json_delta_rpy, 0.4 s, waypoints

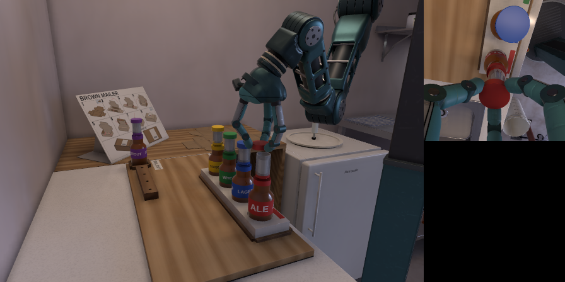R 133 444 1137, 0 0 -100, -74 -67 0, 31, tips 0 -23 152, 20 12 151, -22 13 151. Base. Camera -162 963 1314, 62 -73 -28, -77 -64 0

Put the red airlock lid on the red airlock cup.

{"arm": {"position": {"x": -7.7, "y": -2.5, "z": -4.1}, "rotation": {"roll": -0.4, "pitch": 0.2, "yaw": 0.3}, "grip": 0.11, "thumb": {"thumb_x": 0.0, "thumb_y": 25.5, "thumb_z": -13.3}, "index": {"index_x": -30.0, "index_y": -15.0, "index_z": -19.0}, "middle": {"middle_x": 31.9, "middle_y": -16.9, "middle_z": -20.8}}}
